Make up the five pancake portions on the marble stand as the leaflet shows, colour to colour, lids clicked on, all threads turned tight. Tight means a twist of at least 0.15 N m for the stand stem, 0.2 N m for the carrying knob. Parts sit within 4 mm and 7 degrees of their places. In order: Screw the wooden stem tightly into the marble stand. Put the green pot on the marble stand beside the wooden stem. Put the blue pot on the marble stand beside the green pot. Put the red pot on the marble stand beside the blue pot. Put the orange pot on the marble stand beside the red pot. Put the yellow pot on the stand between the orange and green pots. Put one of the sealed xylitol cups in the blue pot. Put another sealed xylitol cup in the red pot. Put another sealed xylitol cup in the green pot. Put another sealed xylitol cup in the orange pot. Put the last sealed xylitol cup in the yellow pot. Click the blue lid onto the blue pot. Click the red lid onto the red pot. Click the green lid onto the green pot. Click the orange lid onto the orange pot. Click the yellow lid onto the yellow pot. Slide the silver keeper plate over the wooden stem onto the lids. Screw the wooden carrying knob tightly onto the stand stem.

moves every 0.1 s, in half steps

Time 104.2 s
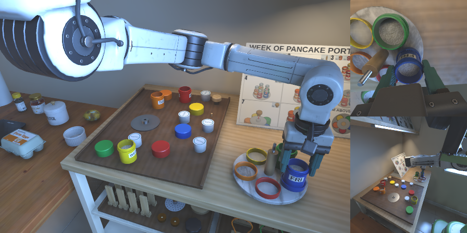C533 R574620365500600500596500474056e507553413

R498510499
R498502499
hold
R500500500
R500500500500500500510
R500500500500500500508
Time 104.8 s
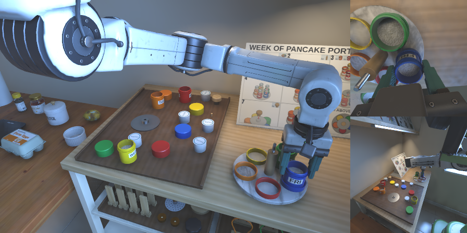C533 R574621365500600500596500474056e507553413

hold
hold
hold
R500492500
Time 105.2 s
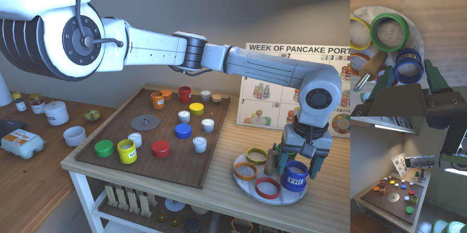C533 R574622365500600500596500474064e507553413

R500480500
R500456500
R500434500e505462510
R500424500
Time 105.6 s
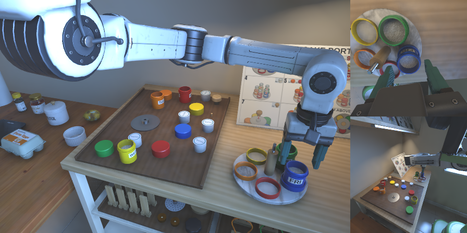C533 R574611365500600500596500474064e507549414

R498426503
R490446517500498500500
R479470534500494500500
R467488559500490500500
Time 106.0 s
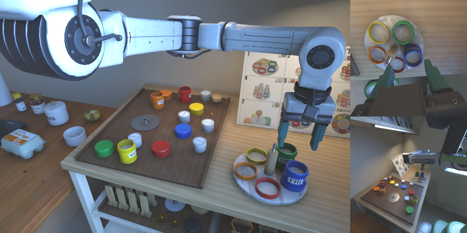C533 R571601370500600500597500476064e505544418

R458496577500488500500e429492541
R451500589500486500500e420492540
R446500594500486500500e416496535
R445500595500486500500e413498532
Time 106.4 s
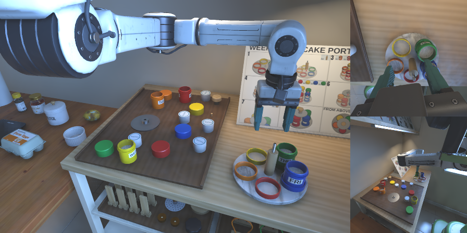C533 R560601389501600500599499486064e488542426

R447500596500486500500e416494527
R447498596499484502500
R447498596501484503500
R446500594502486501500
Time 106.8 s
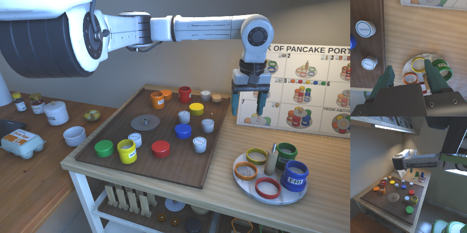C533 R549601410500600500600500497064e471542430

R448500595500486500500
R447500596500486500500e431492505
R447498596500486500500e440488503
R447498596502484501500e443490501
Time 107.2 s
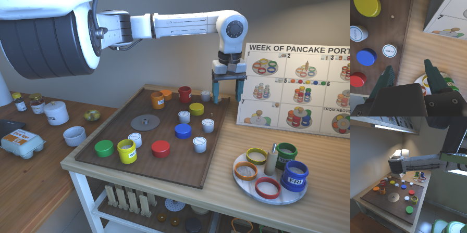C533 R539601428500600500600500506064e456541432

R448500595502484501500e452496499
R448500595500486500500e454494498
R447500596500486500500
R445500595500484500500
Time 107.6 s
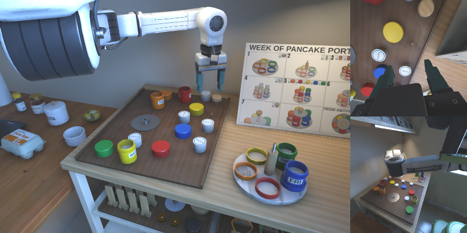C533 R526601451500600500598500519064e447540431

R446502594502486501500
R448512595502486501500
R449524593501486498500e491500499
R451538589501486498500
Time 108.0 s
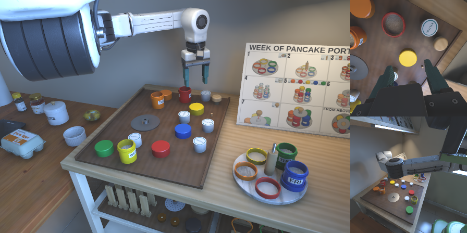C533 R515605471500600499596500529064e443540431

R451546585502486501500
R460546574502488501500
R466536561502490501500
R479520539
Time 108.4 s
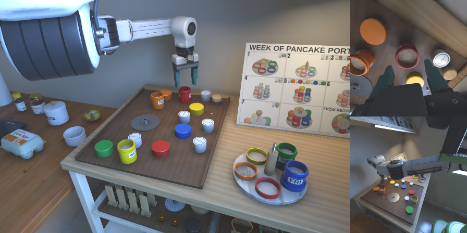C533 R507613484500600500593500536064e446543430

R490508520
R498500508501498498500
hold
hold
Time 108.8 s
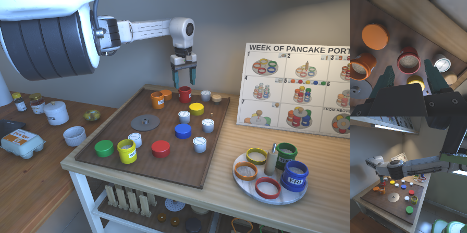C533 R506614487500600500593500538064e447544430

hold
hold
R501508498500500500506
R501516498
R501528498
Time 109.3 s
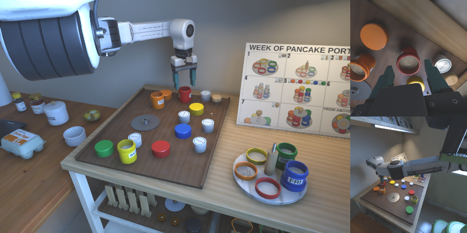C533 R506616487500600500593500538064e447545430

R501532498
R501530498
R500522500
R500512500
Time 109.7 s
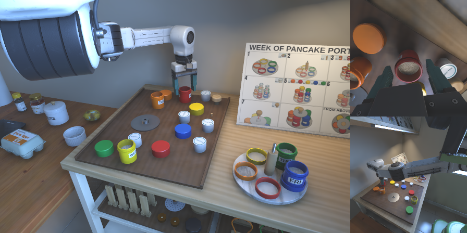C533 R506622487500600500593500538070e448548429

hold
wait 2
R500500500500500500480
hold
hold
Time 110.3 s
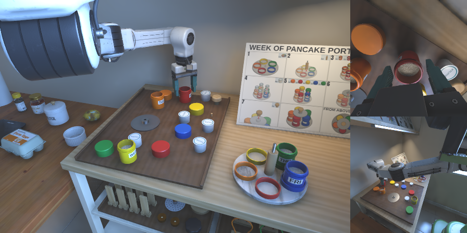C533 R506622487500600500593500538066e449549429

hold
hold
hold
R498494499500500500493
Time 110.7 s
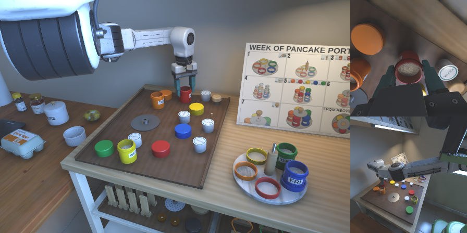C533 R506622487500600500593500538056e449549429

R498488499500502500504
R502470492500504500500e490476505
R509446482500506500500e482470506
R513426466500512500500e474464505
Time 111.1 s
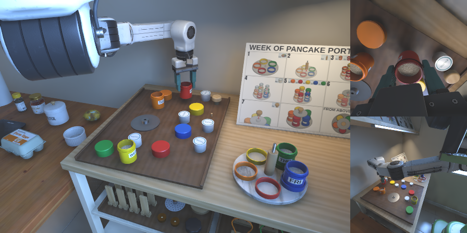C533 R507614484500600500594500534055e446545430

R520420447500522500500
R527426428500530500500
R532440416499534502500
R536460410499536502500
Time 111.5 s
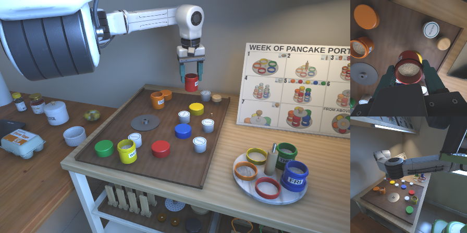C533 R513600469500600501599500513056e440538430

R537478408497538501500e493488500
R536492405498538499500
R536498405498538499500
R538500406499538502500
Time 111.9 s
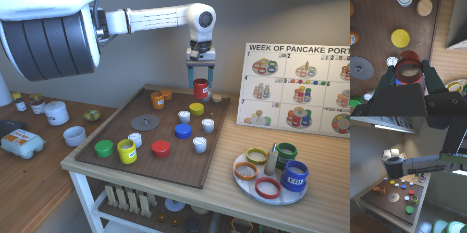C533 R521598449500600500599500485056e439538431

R538500406499540502500
R536500405500540500500e526500504
R536500405498538499500e530500504
R536500405498538499500e535500505
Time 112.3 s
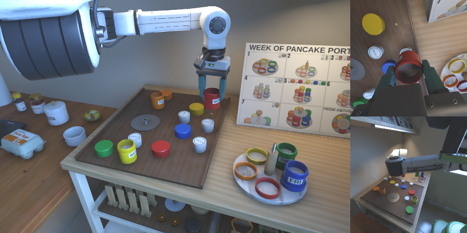C533 R529599429500600500591500458056e445538431

R538500406500538500500
R537498408500538500500
R535500407499538502500
R535500407499538502500
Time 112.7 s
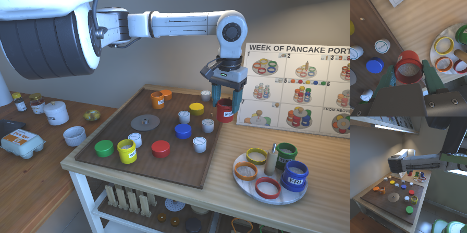C533 R536599409500600500575500434056e455539432

R536498405500538500500e566496500
R537498408498538499500
R537498408498538499500
R536500405500536500500
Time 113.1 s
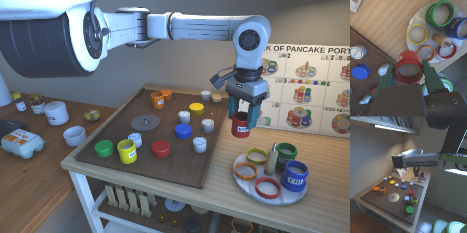C533 R544599390500600500554500416056e470539431

R536500405500536500500
R537500408500538500500e585498479
R537500408498538499500e586496473
R533508415500536500500
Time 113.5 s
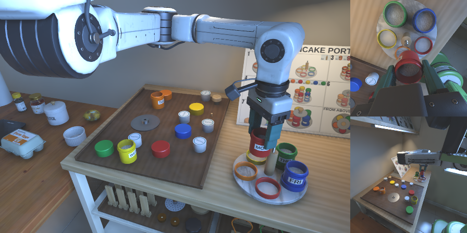C533 R552599370500600500529500404056e489539426

R527522428500530500500
R520528447498520499500
R511522469498512499500
R506512487
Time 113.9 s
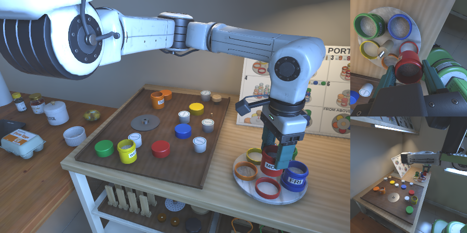C533 R555604360500600500516500401056e499542421

R502504497
hold
hold
R500512500
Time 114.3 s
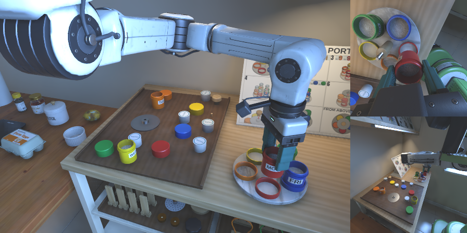C533 R556605360500600500515500401056e499543421

R499526502
R499542502
R498550499e499520495
R500546500
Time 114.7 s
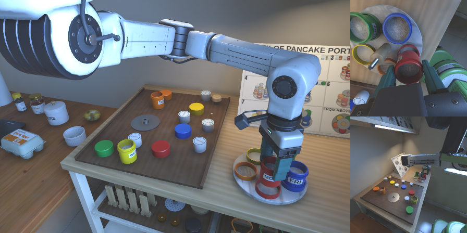C533 R555614360500600500516500401056e499547420

R500536500
R500528500
R500522500
R500518500
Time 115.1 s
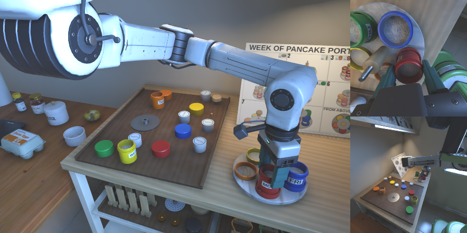C533 R556620360500600500516500401056e498550419

R500516500
R498510499
R498504499
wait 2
R500500500500500500510
R500500500500500500508
